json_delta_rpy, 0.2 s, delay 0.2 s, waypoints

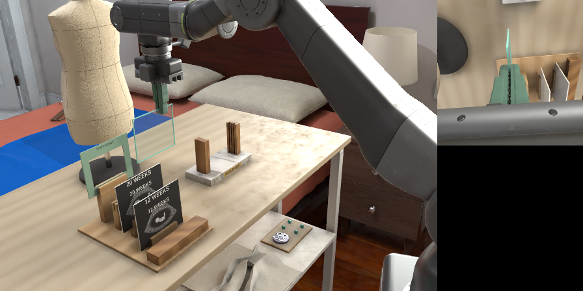R 696 -319 1006, 0 2 -100, -95 30 0, 1. Camera 202 594 1374, 33 -85 -42, -94 -34 -4

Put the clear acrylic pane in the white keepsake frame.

{"arm": {"position": {"x": -37.9, "y": -94.9, "z": 12.5}, "rotation": {"roll": -1.0, "pitch": 0.2, "yaw": -0.1}, "grip": 0.00}}
